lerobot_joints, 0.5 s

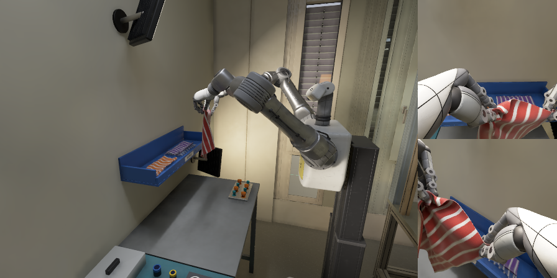R joints 139 69 -119 112 104 -33 58, 654 -129 599, 7 31 -95, 95 26 16, 0, tips 17 43 135, 25 53 135, 7 52 136, -11 52 132. L joints 126 65 -93 116 84 -54 113, 638 37 649, 16 -57 -81, -97 -23 -2, 0, tips 16 -38 136, 26 -52 135, 6 -54 137, -11 -51 131. Torso joints 853. Base. Camera 216 1178 831, 31 -91 -28, -95 -32 -1
{"right_j1.pos": 139.1, "right_j2.pos": 69.2, "right_j3.pos": -119.1, "right_j4.pos": 112.3, "right_j5.pos": 104.1, "right_j6.pos": -32.6, "right_j7.pos": 57.7, "right_grip.pos": 0, "right_thumb_x.pos": 17.3, "right_thumb_y.pos": 43.3, "right_thumb_z.pos": 135.1, "right_index_x.pos": 25.4, "right_index_y.pos": 53.3, "right_index_z.pos": 135.4, "right_middle_x.pos": 6.9, "right_middle_y.pos": 52.5, "right_middle_z.pos": 135.9, "right_ring_x.pos": -11.5, "right_ring_y.pos": 51.8, "right_ring_z.pos": 131.6, "left_j1.pos": 126.5, "left_j2.pos": 65.3, "left_j3.pos": -92.9, "left_j4.pos": 115.7, "left_j5.pos": 84.1, "left_j6.pos": -54.1, "left_j7.pos": 113.0, "left_grip.pos": 0, "left_thumb_x.pos": 16.3, "left_thumb_y.pos": -37.9, "left_thumb_z.pos": 135.6, "left_index_x.pos": 25.7, "left_index_y.pos": -52.3, "left_index_z.pos": 135.1, "left_middle_x.pos": 6.1, "left_middle_y.pos": -54.1, "left_middle_z.pos": 136.8, "left_ring_x.pos": -11.2, "left_ring_y.pos": -51.1, "left_ring_z.pos": 131.0, "t1.pos": 852.5, "forward.pos": 0.0, "left.pos": 0.0, "turn_left.pos": 0.0}

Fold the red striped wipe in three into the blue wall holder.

{"right_j1.pos": 144.3, "right_j2.pos": 64.0, "right_j3.pos": -118.1, "right_j4.pos": 107.2, "right_j5.pos": 106.3, "right_j6.pos": -44.2, "right_j7.pos": 48.7, "right_grip.pos": 0, "right_thumb_x.pos": 19.9, "right_thumb_y.pos": 67.5, "right_thumb_z.pos": 125.3, "right_index_x.pos": 21.2, "right_index_y.pos": 39.5, "right_index_z.pos": 129.4, "right_middle_x.pos": 5.9, "right_middle_y.pos": 43.9, "right_middle_z.pos": 131.5, "right_ring_x.pos": -11.5, "right_ring_y.pos": 51.8, "right_ring_z.pos": 131.6, "left_j1.pos": 122.4, "left_j2.pos": 69.7, "left_j3.pos": -92.4, "left_j4.pos": 118.1, "left_j5.pos": 81.8, "left_j6.pos": -44.6, "left_j7.pos": 114.4, "left_grip.pos": 0, "left_thumb_x.pos": 19.3, "left_thumb_y.pos": -65.4, "left_thumb_z.pos": 125.5, "left_index_x.pos": 21.3, "left_index_y.pos": -39.3, "left_index_z.pos": 129.7, "left_middle_x.pos": 5.8, "left_middle_y.pos": -44.9, "left_middle_z.pos": 132.3, "left_ring_x.pos": -11.2, "left_ring_y.pos": -50.9, "left_ring_z.pos": 130.9, "t1.pos": 851.5, "forward.pos": 0.1, "left.pos": 0.0, "turn_left.pos": 0.0}
